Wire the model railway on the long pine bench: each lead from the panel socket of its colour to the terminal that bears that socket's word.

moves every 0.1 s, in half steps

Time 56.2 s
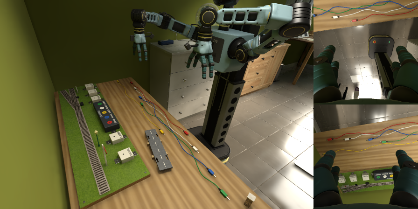C533 R473580504500600500538500408112t519434631i519566631m481566631r481434631e509538570 L548572430500600500462500592111t519566631i519434631m481434631r481566631e624516416

R502498504 L502498501
B503500502
B512498506
R500500500 L501500503 B525497512
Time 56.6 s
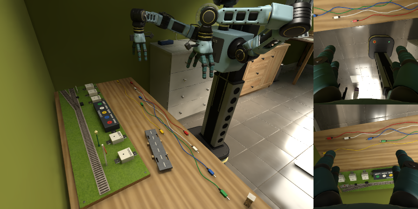C533 R472579502499600500539500408112t519434631i519566631m481566631r481434631e507538569 L548571429500600500461500592111t519566631i519434631m481434631r481566631e623516416

B536496518
B544496523
L494502498 B549495525
B550495525
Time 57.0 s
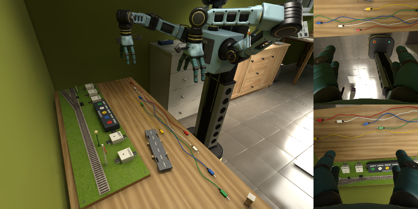C533 R454580486500600500545500411112t519434631i519566631m481566631r481434631e489538557 L535572419500600500455500589111t519566631i519434631m481434631r481566631e613516412

B546495524
B539495521
B530496516
B519498509
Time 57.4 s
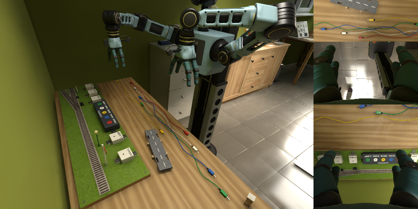C533 R442580473500600500550500414112t519434631i519566631m481566631r481434631e471538545 L526572411500600500450500586111t519566631i519434631m481434631r481566631e605517407

hold
hold
hold
hold
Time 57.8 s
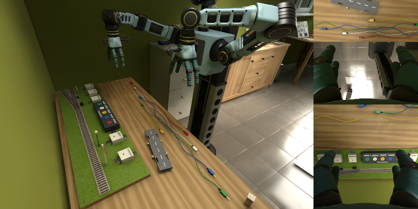C533 R443579473500600500550500414112t519434631i519566631m481566631r481434631e469538544 L527571411500600500450500586111t519566631i519434631m481434631r481566631e604517406

hold
hold
hold
hold
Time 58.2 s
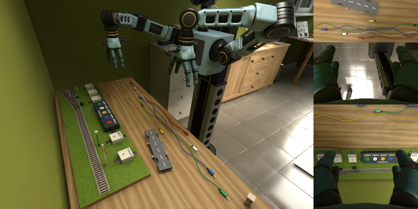C533 R442580473500600500550500414112t519434631i519566631m481566631r481434631e469538543 L526572410500600500450500586111t519566631i519434631m481434631r481566631e603516406

hold
hold
R500500503
hold
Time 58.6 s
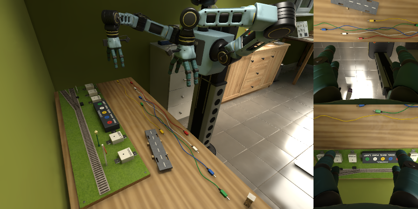C533 R442580473500600500550500414112t519434631i519566631m481566631r481434631e469538543 L526572410500600500450500586111t519566631i519434631m481434631r481566631e603516406

hold
hold
Le496490507
Le497478519
R499502504499500499500t500504500i500496500m500496500r500504500 L500502503501498501500t500495500i500505500m500505500r500495500e496474523
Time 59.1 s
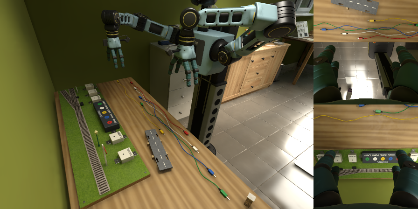C533 R442580473500600500550500414112t519434631i519566631m481566631r481434631e469538543 L527572410500600500450500586111t519566631i519434631m481434631r481566631e603515407

R477528523487500491500t500512500i500488500m500488500r500512500 L488520508514486505500t500488500i500512500m500512500r500488500e495494503
R452558545473502479500t500512500 L474544514530470511500t500488500i500512500m500512500r500488500
R434584562460502473500t500511500i500489500m500489500r500511500 L464562519545456516500t500489500i500511500m500511500r500489500
R427594569454504470500t500511500i500490500m500490500r500510500 L462570522550448516500t500489500i500511500m500511500r500489500
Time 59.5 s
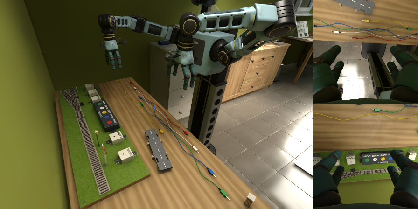C533 R437587477508599490550487414091t519447631i519554632m481554632r481446632e466543551 L523577412495599512440487579090t519553631i519446631m481446631r481554631e602516406

R433594572450506475500t500511500i500489500m500489500r500511500 L466568520553444513500t500489500i500511500m500511500r500489500
R443588570449510479500t500511500i500489500m500489500r500511500 L471564520554442511500t500489500i500511500m500511500r500489500
R451580567448512483500t500511500i500490500m500490500r500510500 L477558517554442508500t500489500i500511500m500511500r500489500
R457574563450514487500t500511500i500489500m500489500r500510500 L480552517554442505500t500489500i500511500m500511500r500489500
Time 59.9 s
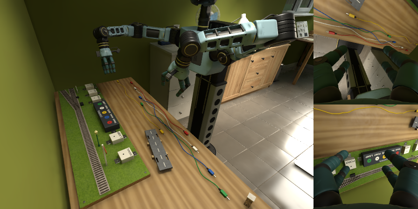C533 R427601487520591463543458420065t519461632i519542632m481542632r481458632e464555568 L518587415482591537421464550064t519539631i519459631m481459631r481541631e604525400

R462566557449516492500t500512500i500489500m500489500r500511500 L482548514555442501500t500488500i500511500m500511500r500489500
R466560553450518496500t500512499i500489499m500489499r500511499 L484544509555442498500t500488500i500512500m500512500r500488500
R469552547450520499500t500513499i500488499m500488499r500512499 L486540506555442498500t500487500i500512500m500512500r500488500
R471544541451522504500t500511500i500487500m500487500r500512500 L489536503554442497500t500489500i500513500m500513500r500487500
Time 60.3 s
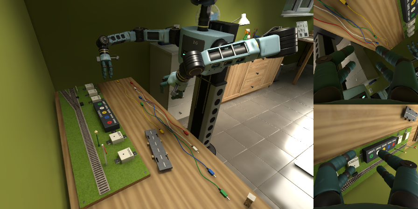C533 R421611495519576438534436431037t519476631i519529631m481529631r481471631e467565581 L514595418468577555411455511036t519524632i519472632m481472632r481528632e606534396

R472534537452526506500t500505500i500488500m500488500r500512500 L490532502555444495500t500494500i500508500m500508500r500492500
R474528533454528510500t500503500i500495500m500495500r500505500 L490526502555444495500t500497499i500506499m500506499r500494499
R473520527455530511500i500495500m500495500r500505500 L490522502556444494500t500497499i500504499m500504499r500496499
R474514523458530514500t500505499i500494498m500494498r500506498 L489518501558446495500t500494498i500509497m500509497r500491497
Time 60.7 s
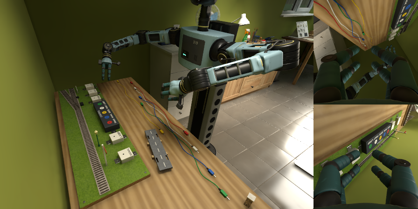C533 R417616499506559419529422445021t519482631i519519631m481519631r481480631e472571592 L512599418452561563413460471020t519517631i519481631m481481631r481519631e612544394

R474506517461534516500t500501500i500498500m500498500r500503500 L486514501559448494500t500499499i500503499m500503499r500497499
R474500514463536518500t500504499i500493498m500494498r500507498 L483508501561448495500t500496499i500508498m500508498r500492498
R475496510466538518500t500498501i500501501m500501501r500499501 L479504500561450495500t500503501i500498501m500498501r500502501
R478494507470538516500 L476498500562450496500
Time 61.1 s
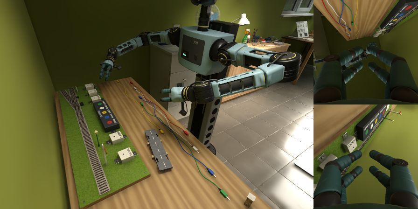C533 R412616501486541410527414457013t519485630i519514630m481515630r481486630e477575598 L509600418435542564425478438010t519514630i519487629m481487629r481513629e617554394

R479492503474540514500 L474494499562452496500e526572510
R482490500477542514500e515520513 L470492497564452498500i500498501m500498501r500502501e525576511
R484488497479542511500e521526516 L466492496563452495500
R488486495483542507500e522534511 L462492498565454493500
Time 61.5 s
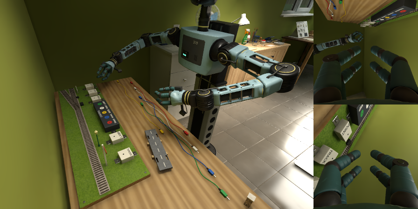C533 R408614501464526411526410463018t519483631i519517631m481517631r481483631e480578602 L503599417420523555444505417017t519517631i519483631m481483631r481517631e621565396

R493484496486544504500 L456490501566456492500
R493480499487544499500 L449490503567458490500
R495478503489546498500 L444490509567460488500
R495476509490546494500e514524502 L440490513567462485500
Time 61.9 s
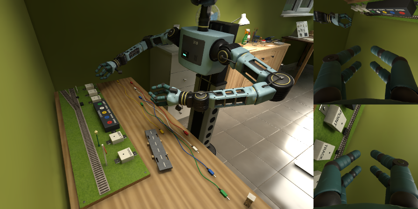C533 R406611500444520420518408465018t519483631i519517631m481517631r481483631e483583603 L495597417410510542465538415017t519517631i519483631m481483631r481517631e620576397

R496476513491548489500 L438490512565462481500
R497478519495548485500 L438494512564462477500
R500484521499546480500 L445502505559460470500
R501490525503542476500 L456512495555458466500
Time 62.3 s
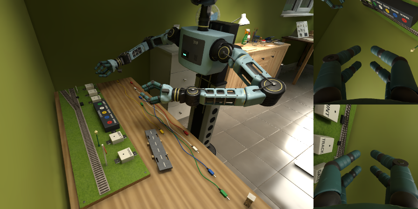C533 R405608503426522436502406465018t519483631i519517631m481517631r481483631e484584603 L485597419404510526488569429017t519517631i519483631m481483631r481517631e613580396

R504498528507538471500 L469524483549456458500
R506504532512536468500 L481534473543454452500
R509512535518532465500 L494544471539456447500e464472484
R511518539520528462500 L505550470535456443500
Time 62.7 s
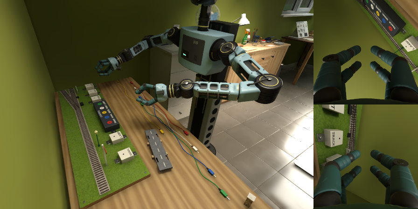C533 R405608508420537453480409463018t519483631i519517631m481517631r481483631e483582603 L480601415404528507521584450017t519517631i519483631m481483631r481517631e607574393

R514524545524524458500 L517552475535458440500
R514528553527522455500 L524548479532460437500
R516528563530518452500 L534542482530458439500
R517526571531516450500 L542536483530458439500
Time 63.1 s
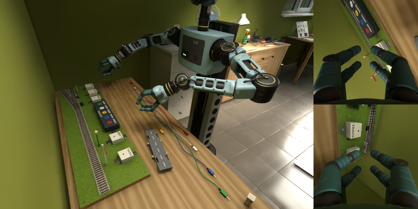C533 R407613516426560469455423455018t519483631i519517631m481517631r481483631e481579602 L483610410418557494556578473017t519517631i519483631m481483631r481517631e602573391

R520520580531516447500 L549528487531456442500
R523516588531514444500 L552518490531454442500
R528508595531514442500 L556508494529450443500
R533500602528512439500 L559498497529448446500
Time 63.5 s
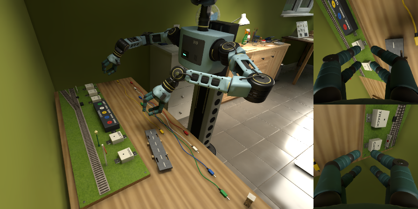C533 R411617529446583486432447449018t519483631i519517631m481517631r481483631e480576603 L491614408442581488581559501017t519517631i519483631m481483631r481517631e596573391

R537486606525512436500 L562490502529446446500
R542474610519512434500 L566482508528446447500
R550460609513508431500 L570472512528446447500e457478497
R555450603507506432500 L572464516525448448500e463476496
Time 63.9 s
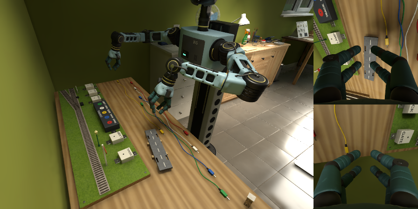C533 R418615546477597499416479449018t519483631i519517631m481517631r481483631e480572604 L502613409471595490589531533017t519517631i519483631m481483631r481517631e590571390

R546456578504504447500 L555470514519460461500
R530470545 L535480509
L514492502505488488500
R505494507
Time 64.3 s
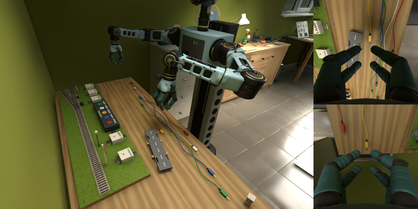C533 R424610555499600500413499450018t519483631i519517631m481517631r481483631e481569605 L509609411489599494586513550017t519517631i519483631m481483631r481517631e587569390

hold
hold
R501498501500500500500
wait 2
L504500501
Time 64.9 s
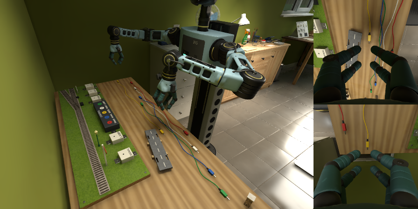C533 R424609556500600500413500451018t519483631i519517631m481517631r481483631e481569605 L509609410490599494586512550017t519517631i519483631m481483631r481517631e586569390

hold
hold
L503498500
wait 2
R502536494 L495534509
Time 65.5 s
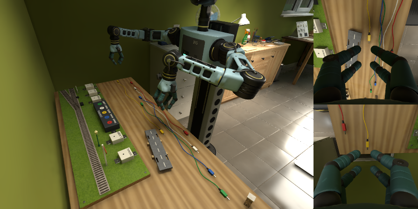C533 R424609556500600500413500451018t519483631i519517631m481517631r481483631e481569605 L509609411490599494586512550017t519517631i519483631m481483631r481517631e586569390

R501572487 L487572518
R502604483 L483604522
R501614484 L483616522499500501500
R502616489 L488618516
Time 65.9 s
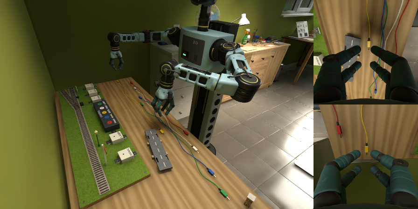C533 R423622554500600501413501451018t519483631i519517631m481517631r481483631e481573604 L507622413490599494585512551017t519517631i519483631m481483631r481517631e584573391

R504610493e501524493 L495614512
R504598496499498501500 L500600506
R504584498 L503586503
R503568500 L503568503
